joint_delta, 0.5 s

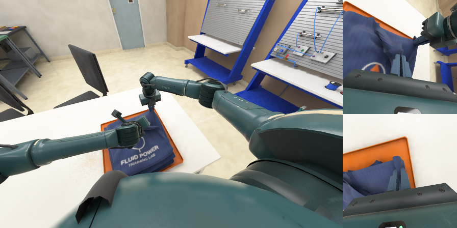R joints 72 18 -79 55 -111 78 37, 613 -141 94, 13 1 -99, 0 -100 -1, 7. L joints 73 16 -101 107 -161 73 115, 491 -45 143, 73 -23 -65, 1 -94 34, 4. Torso joints 402. Base. Camera 102 -34 580, 62 -30 -72, -43 -90 0

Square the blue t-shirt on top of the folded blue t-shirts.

R511500502519503518517501 L500500500500500500500497
